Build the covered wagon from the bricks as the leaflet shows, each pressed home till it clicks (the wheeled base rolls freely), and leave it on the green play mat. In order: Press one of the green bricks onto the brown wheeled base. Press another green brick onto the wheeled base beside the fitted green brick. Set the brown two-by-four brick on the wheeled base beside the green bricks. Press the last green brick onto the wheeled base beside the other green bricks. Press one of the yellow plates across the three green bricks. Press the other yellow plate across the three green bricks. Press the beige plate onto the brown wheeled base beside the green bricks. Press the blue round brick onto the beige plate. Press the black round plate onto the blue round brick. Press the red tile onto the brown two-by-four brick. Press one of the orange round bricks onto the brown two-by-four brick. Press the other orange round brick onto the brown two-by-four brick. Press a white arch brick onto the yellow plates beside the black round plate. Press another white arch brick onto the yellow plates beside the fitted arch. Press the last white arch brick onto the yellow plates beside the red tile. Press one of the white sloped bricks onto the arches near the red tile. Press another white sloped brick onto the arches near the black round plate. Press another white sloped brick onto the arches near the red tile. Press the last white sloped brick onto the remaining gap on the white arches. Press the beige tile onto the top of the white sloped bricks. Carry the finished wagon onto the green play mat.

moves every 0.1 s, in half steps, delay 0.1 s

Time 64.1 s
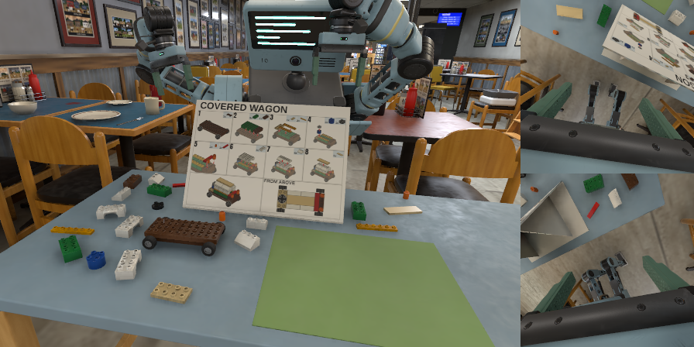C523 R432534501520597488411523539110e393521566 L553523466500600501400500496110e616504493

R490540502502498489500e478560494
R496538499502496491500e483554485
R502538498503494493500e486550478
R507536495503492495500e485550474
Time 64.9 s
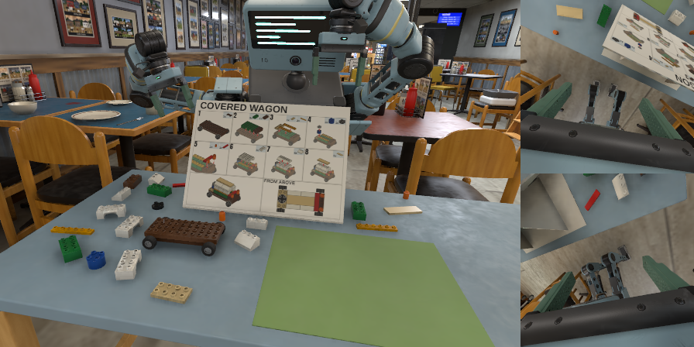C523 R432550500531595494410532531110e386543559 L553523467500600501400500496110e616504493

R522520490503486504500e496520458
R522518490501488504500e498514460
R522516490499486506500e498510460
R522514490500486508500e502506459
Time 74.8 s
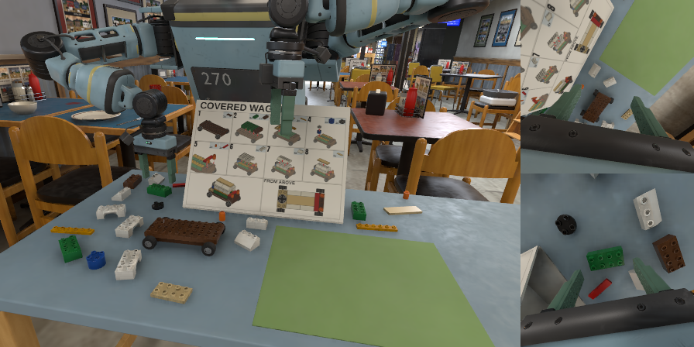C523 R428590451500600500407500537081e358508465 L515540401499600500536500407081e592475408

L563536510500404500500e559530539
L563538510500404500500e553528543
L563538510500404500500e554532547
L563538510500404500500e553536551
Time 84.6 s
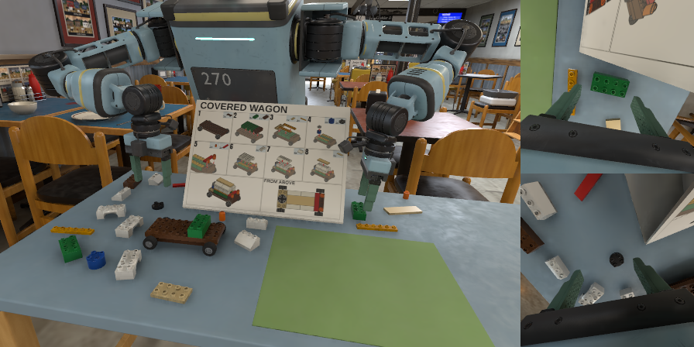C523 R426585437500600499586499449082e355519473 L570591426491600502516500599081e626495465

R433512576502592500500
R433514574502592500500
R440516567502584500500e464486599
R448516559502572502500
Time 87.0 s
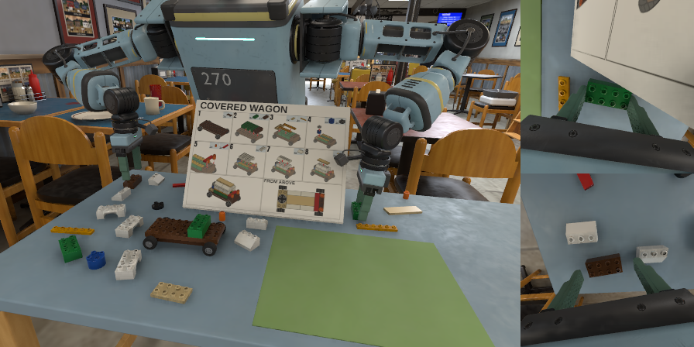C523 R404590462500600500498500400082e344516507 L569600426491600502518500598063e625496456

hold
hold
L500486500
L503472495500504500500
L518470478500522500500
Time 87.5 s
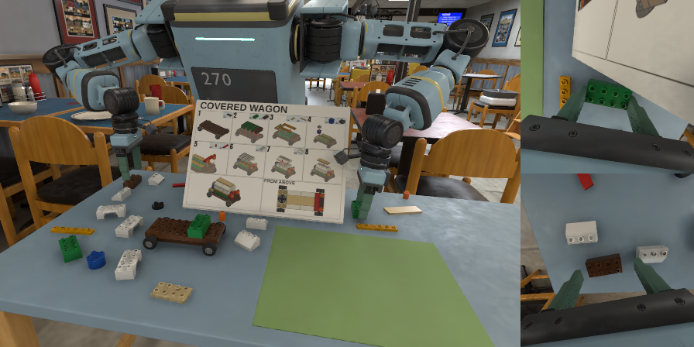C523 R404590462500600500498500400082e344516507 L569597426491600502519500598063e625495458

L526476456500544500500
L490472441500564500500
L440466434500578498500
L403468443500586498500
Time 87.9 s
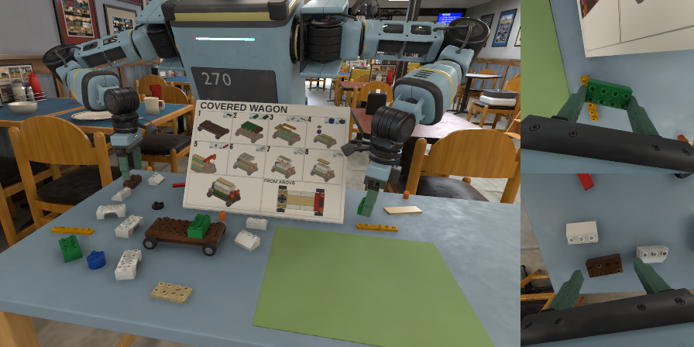C523 R404590462500600500498500400082e344516507 L566591415493600505559500581063e624496451

L388474457500588500500
L382480468500586500500
L382482472498584500500e426516380
L381482474498584500500
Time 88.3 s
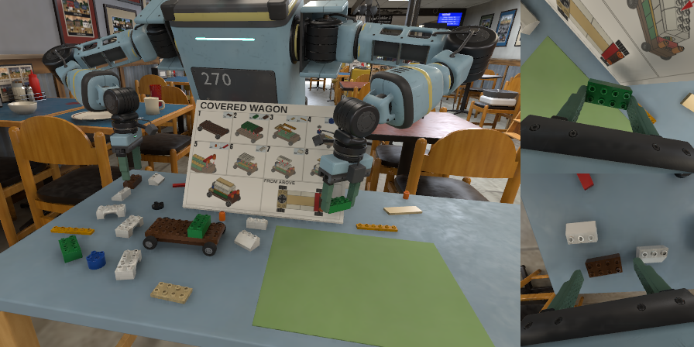C523 R404590462500600500498500400082e344516507 L541586407497600508596500529063e611501425

L381484476500584500500
L380486479500586500500
L380488479500586500500
L380490481500584500500e375498425
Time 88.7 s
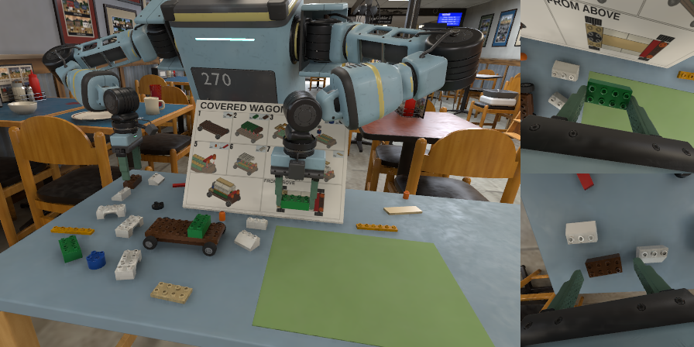C523 R404590462500600500498500400082e344516507 L519583403502600508597500474063e594503408

L378490479498586500500e371492436
L380492479498586500500e372494452
L380494481500584500500e375500465
L378496479500584500500e373498476
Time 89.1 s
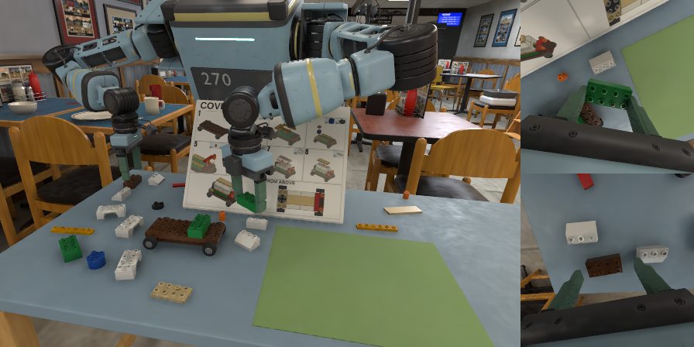C523 R404590462500600499498499400082e344516507 L493581398507600505562500422063e566502394

L382500480500584500500
L392500480498576500500
L406502480498566502500
L431506483500550502500
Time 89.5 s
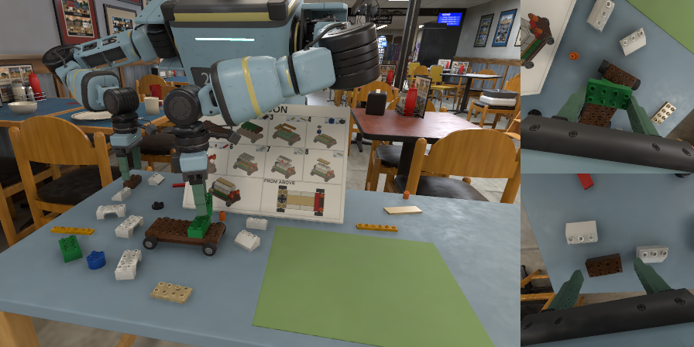C523 R404590462500600500498500400082e344516507 L469581394509600501509500400063e540503391

L453508487500536500500
L474506493498520500500
L491502498
hold
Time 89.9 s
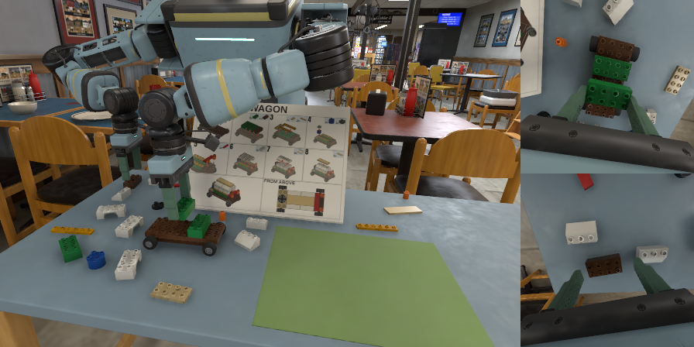C523 R404590462500600500498500400082e344516507 L460582392509600498486500401063e529504392

hold
R495512505500504500500 L500510502502498500500
R490526510500506500500 L501518504504498499500
R491536508 L501520504
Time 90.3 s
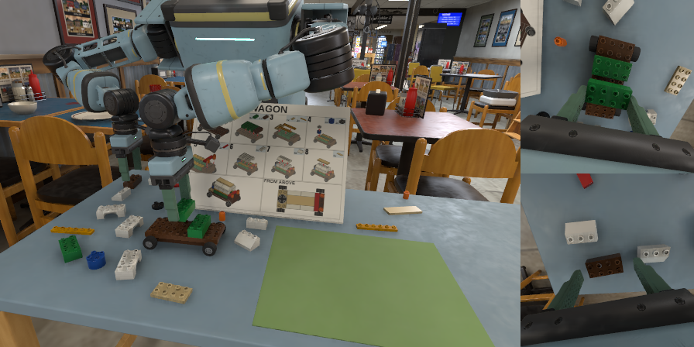C523 R403593463500600500496500400082e344517508 L460584392509600500487501401063e529505392

R496536503 L500518500
R500528500 L502520500
R500514500500500500470 L504522499
R500506500 L504520499
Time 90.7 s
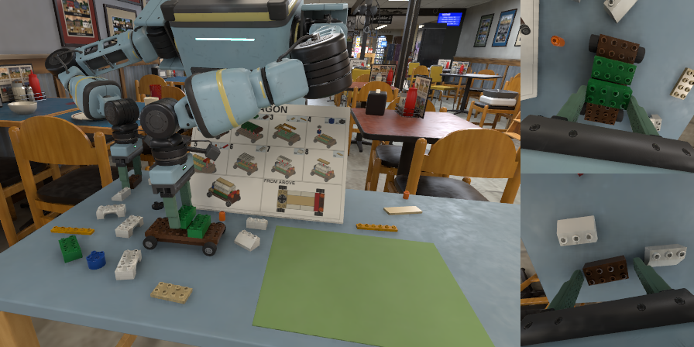C523 R402599463500600500496500400082e344519508 L460588392509600500487501401063e528507393

L502514500
L502510500
L502508500
L500504498
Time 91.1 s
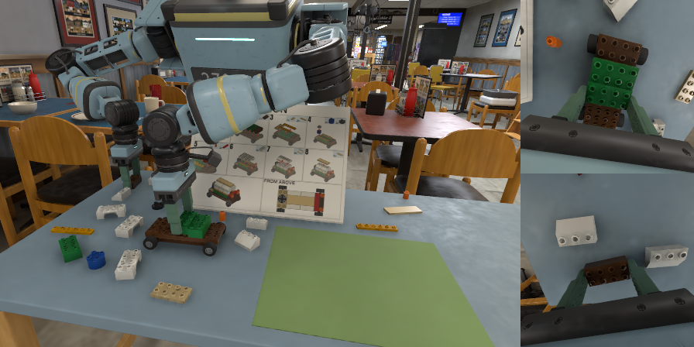C523 R402599463500600500496500400063e344519508 L461591392509600500487501401063e528509393

L500502498
L499502496
hold
hold
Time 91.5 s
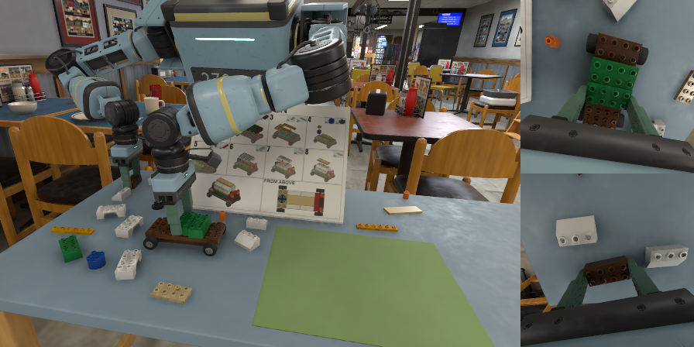C523 R402599464500600500496500400063e344519508 L460591392509600500487501401063e528509393

L500504500
L500510500
L500516500
L502526500
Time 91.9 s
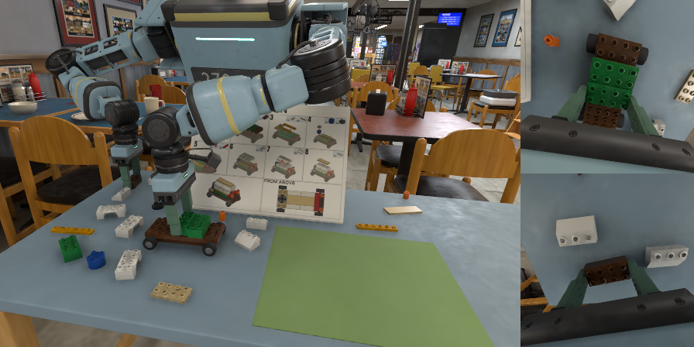C523 R402599464500600499496499400063e344519508 L460591392509600500487501401063e528509393

L502534500
L504532499
hold
hold
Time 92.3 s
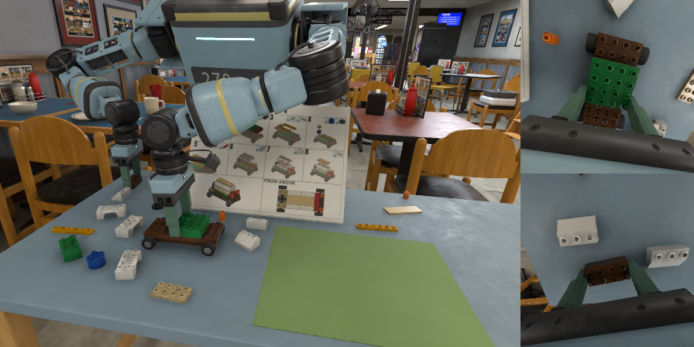C523 R402599464500600500496500400063e345519508 L460592392508600500487501401063e528510394

hold
L506516499
L506504499500500498516
L504502499
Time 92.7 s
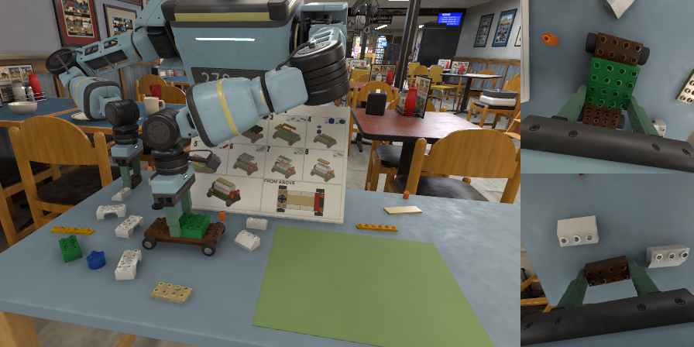C523 R402599464500600500496500400063e344519508 L460592392508600500487501401063e528510393

L502500500
R500500500
R500498500 L500496500
R500486500 L500486500
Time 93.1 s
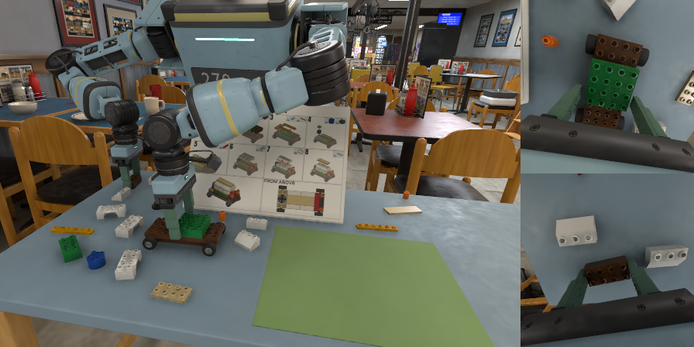C523 R402599463500600500496500400063e344519508 L461592392509600500487501401079e528510393

R504470497 L500476500
R519456482500502500500e501492473 L500466500
R537446462e507500442 L504464501500500500460
R560440441502502502500e520514406 L531476504500500502460e533476492
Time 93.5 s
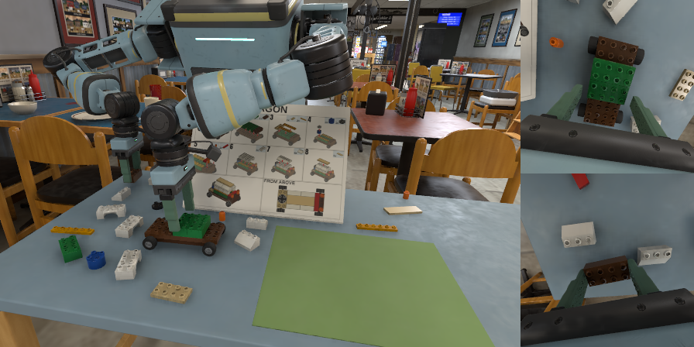C523 R405592461500600499495499400063e344518506 L460587392509600499487501401079e529507393

R577436424502504502500e536520381 L565492510500500502460
R587442414500504500500e552518370 L596498514500498502461
R593454411500504500500e564514369 L616500518
R594464408e575512375 L624500519500498502500
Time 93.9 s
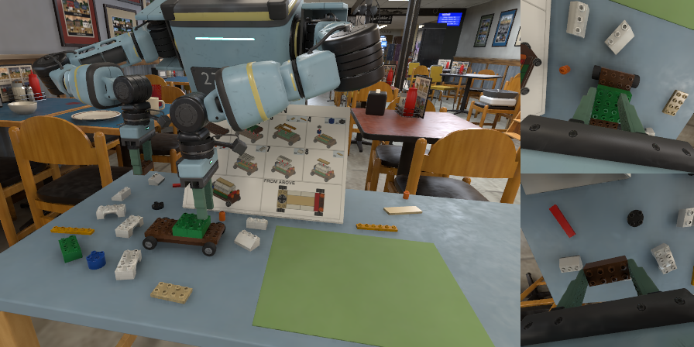C523 R424578442500600500492500400063e355521476 L479584395508600500488501401026e548502391

R596472406498504500500e586508385 L624500519501498504500
R598482406e594504396 L624502521
R598490406498504500500e598502409 L622502521500498502500
R599498403e604502418 L624504521
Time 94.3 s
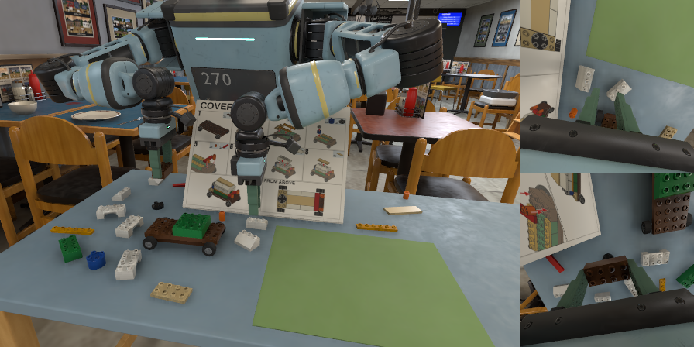C523 R445573422500600500489500401063e375522453 L506585399505600500489500401026e575500397

R597506404498504500500e607500430 L622504517500498502500
R596516406e611500442 L622506519500498502500
R594522406498504498500 L624508519500498502500
R585528416 L624510519500498502500
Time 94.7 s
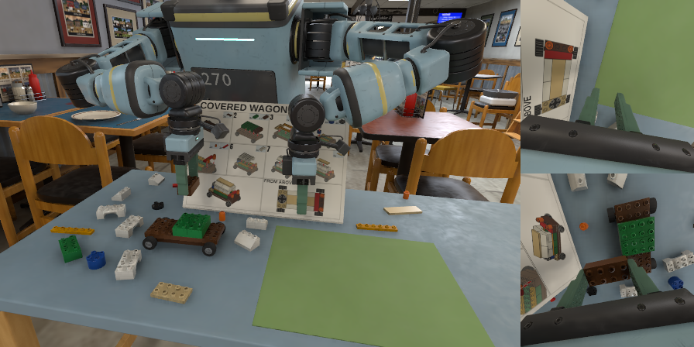C523 R463575404499600501487501401062e393522442 L529585402503600500490500401026e595499408

R572532429498502500500 L622512519500498502500
R553530447 L622512519500498502500
R534524463498502498500 L620514519500498502500
R515516481 L609516517
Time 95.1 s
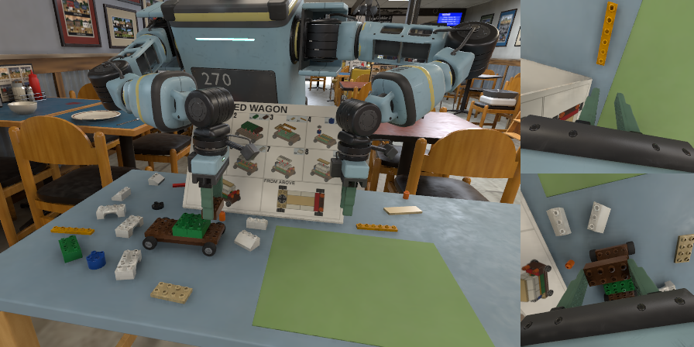C523 R478581389500600501485501401062e417523436 L559588406501600500492500400026e619498439

R503506493498500500500 L593518515500498500500
L571516509500498500500
L550512506
L527506503
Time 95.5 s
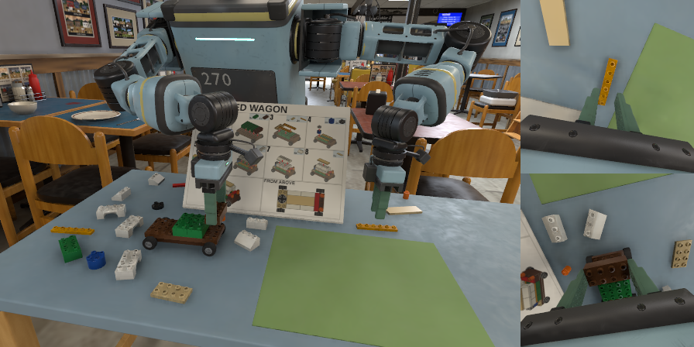C523 R478582389500600500485500401062e418523436 L575591409500600500493500400026e624497453

hold
L500500500500500500500
hold
R500502500
R498512500500500498500
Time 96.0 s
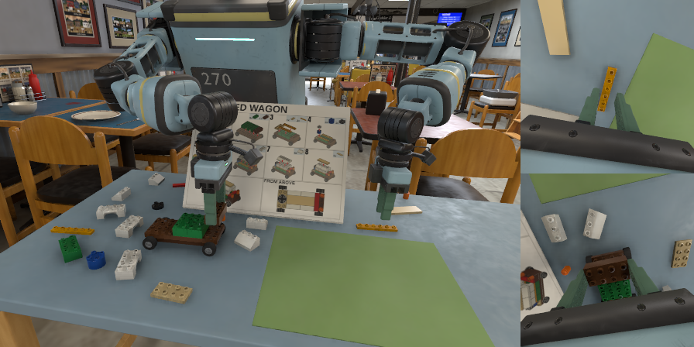C523 R478582389500600500485500401062e418523436 L576592409500600500493500400026e625497454

R496522501
R494524501
R494522501
R496520501
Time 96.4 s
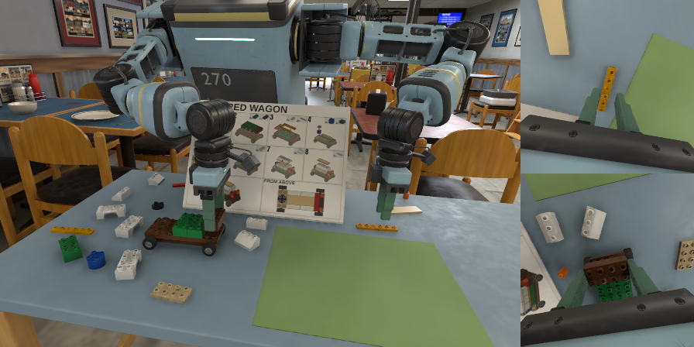C523 R477586389500600500485500401062e417525436 L576592409500600500493500400026e625497454

R498516500
R498510500
R500506500
R500504498
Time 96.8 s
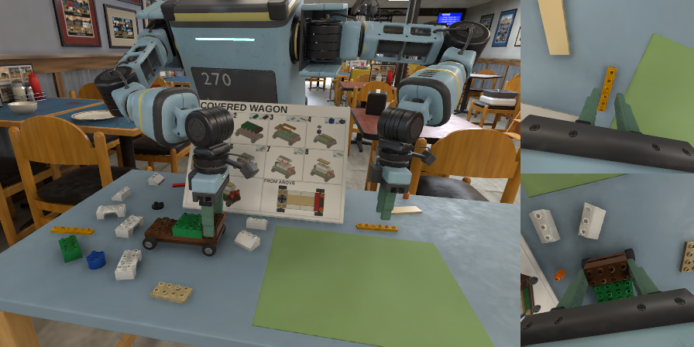C523 R477589389500600500485500401062e417526437 L576592409500600500493500400026e625497454

R499504496
R499502496
R499502496
hold
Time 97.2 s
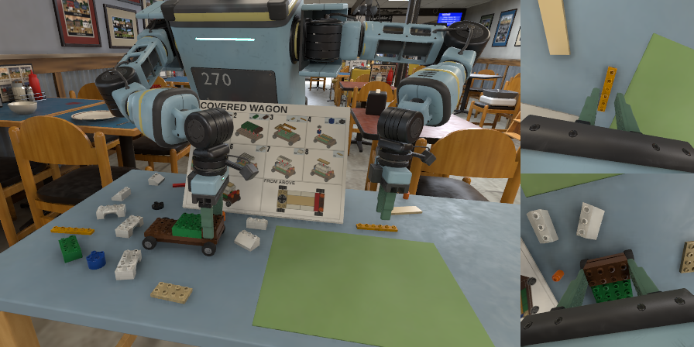C523 R477590388501600500485500401062e417526437 L576592409500600500493500400026e625497454

R500502500
R500508502500500498500
R500516502
R500524502
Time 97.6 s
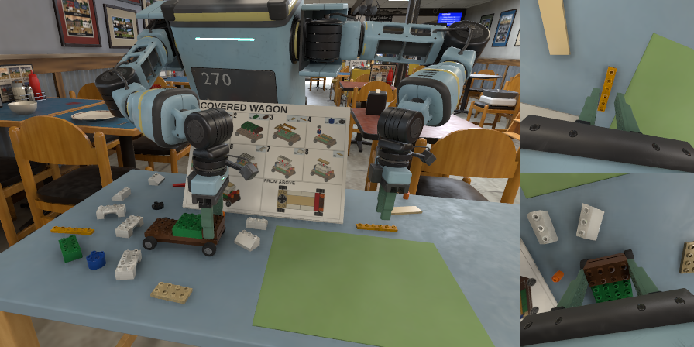C523 R477590388502600499485500401062e417527437 L576591409500600500493500400026e625497454

R498532502
R496532503
hold
hold
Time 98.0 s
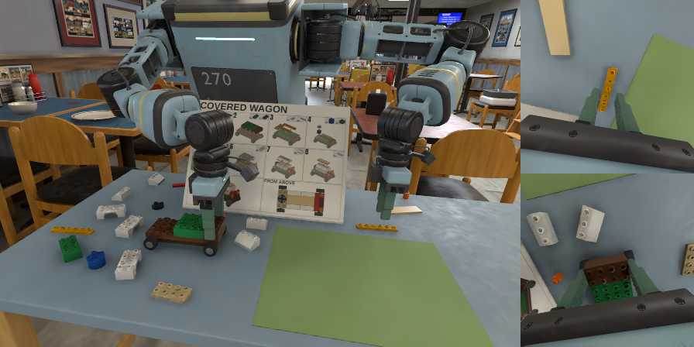C523 R477591388502600500485500401062e418527437 L576592409500600500493500400026e624497454

R494516503
R494504503500500502516
R496500503
hold
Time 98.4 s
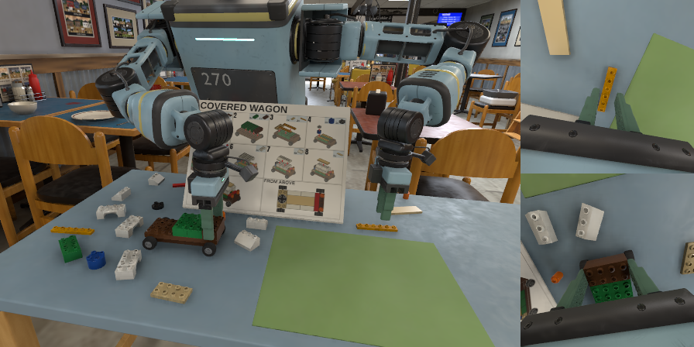C523 R477591388501600500485500401070e417527437 L576592409500600500493500400026e625497454

hold
R500498500
R500488500
R500476500
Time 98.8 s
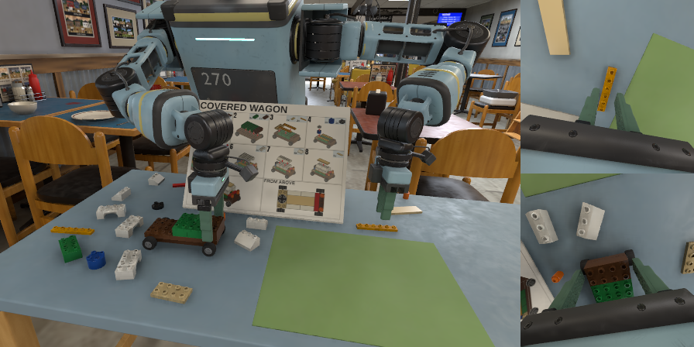C523 R476590388501600500485500401078e417526437 L576592409500600500493500400026e625497454

R500466500
R496464499500500500503
R470476494500490500500
R437490490500480500500
